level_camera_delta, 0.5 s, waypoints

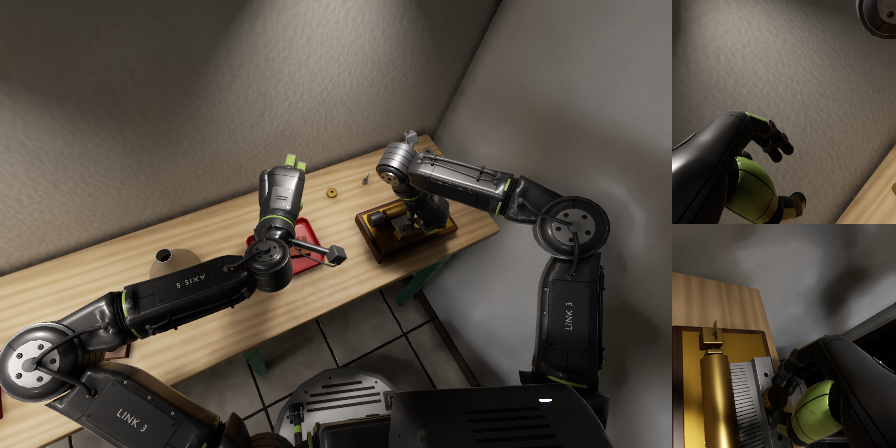R 274 712 410, 0 100 1, 97 0 -24, 20, tips 12 28 124, 24 65 126, 6 62 125, -10 43 56, -22 42 51. L -22 588 409, 1 76 65, -7 65 -76, 42, tips 15 -19 124, 24 -75 126, 6 -75 125, -10 -40 66, -22 -39 59. Base. Camera 799, 9 87 48, 99 -10 0

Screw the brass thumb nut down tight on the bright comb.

R501500502500415499509t501496500i500505500m500506500r500499504l500499503 L501500500500500500501t500500500i500499500m500500500r500500500l500500500 B500500500
